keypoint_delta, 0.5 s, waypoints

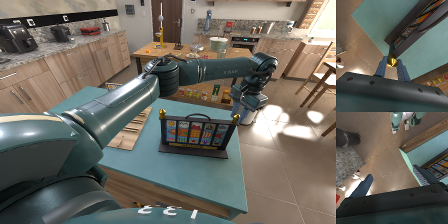R 362 167 20, 0 100 0, -83 0 56, 110. L 277 356 392, -1 100 0, -42 0 91, 27. Base. Head 34 40. Camera 585, 0 64 76, 100 0 0

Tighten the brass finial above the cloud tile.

R500500500 L501500500494500514506500486 B500500500 E500500
